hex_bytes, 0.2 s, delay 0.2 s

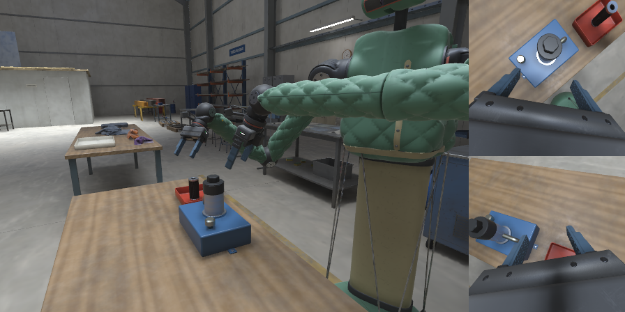R -204 233 1060, -38 74 -56, -83 0 56, 75. L 6 209 830, -38 91 18, 45 1 89, 100. Camera 476, 0 23 97, 100 2 0

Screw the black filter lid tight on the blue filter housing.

8037FB7FD7FF8008015117F47FB7EE7FF800801164
